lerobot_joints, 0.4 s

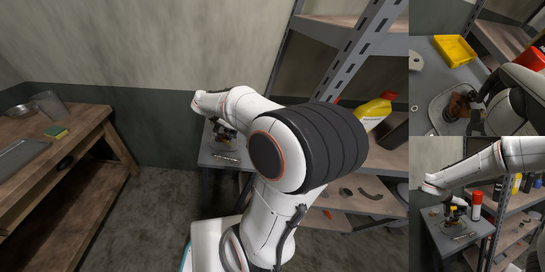R joints -11 4 113 -63 80 86, 551 -36 71, 2 1 -100, 19 -98 0, 5, tips 24 47 155, 25 86 157, 9 61 105, -14 57 94, -30 55 85. Torso joints 477. Base. Camera 22 146 616, 70 -9 -70, -13 -99 0
{"j1.pos": -11.4, "j2.pos": 4.0, "j3.pos": 113.3, "j4.pos": -63.0, "j5.pos": 79.9, "j6.pos": 85.9, "grip.pos": 4, "thumb_x.pos": 24.4, "thumb_y.pos": 47.4, "thumb_z.pos": 154.8, "index_x.pos": 25.4, "index_y.pos": 86.2, "index_z.pos": 156.5, "middle_x.pos": 8.9, "middle_y.pos": 61.5, "middle_z.pos": 105.3, "ring_x.pos": -14.1, "ring_y.pos": 57.1, "ring_z.pos": 93.9, "little_x.pos": -30.0, "little_y.pos": 55.3, "little_z.pos": 84.7, "t1.pos": 477.2, "forward.pos": 0.0, "left.pos": 0.0, "turn_left.pos": 0.0}

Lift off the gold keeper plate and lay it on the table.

{"j1.pos": -9.8, "j2.pos": 2.2, "j3.pos": 113.5, "j4.pos": -63.7, "j5.pos": 88.7, "j6.pos": 87.4, "grip.pos": 4, "thumb_x.pos": 24.6, "thumb_y.pos": 47.8, "thumb_z.pos": 154.9, "index_x.pos": 25.4, "index_y.pos": 86.9, "index_z.pos": 156.5, "middle_x.pos": 8.9, "middle_y.pos": 61.6, "middle_z.pos": 105.6, "ring_x.pos": -14.2, "ring_y.pos": 57.1, "ring_z.pos": 94.0, "little_x.pos": -29.5, "little_y.pos": 55.4, "little_z.pos": 84.8, "t1.pos": 477.2, "forward.pos": 0.0, "left.pos": 0.1, "turn_left.pos": 0.0}
